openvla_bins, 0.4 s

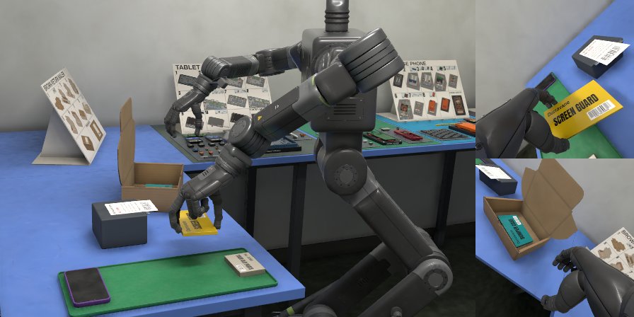R -166 -82 1999, -4 96 28, -90 8 -42, 62, tips 15 8 124, 21 85 125, 4 85 125, -12 86 121, -27 88 109. L -86 143 1368, -4 96 28, 96 -4 27, 71, tips 15 -4 125, 24 -90 126, 6 -90 125, -10 -42 56, -22 -41 51. Base. Camera 623, 4 -96 -28

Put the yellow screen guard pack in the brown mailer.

128 128 128 128 128 128 164 128 128 128 128 128 128 128 128 128 128 128 128 128 128 128 86 110 183 128 149 134 149 128 128 128 128 128 128 128 128 128 128 128 128 128 128 128 128 128 128
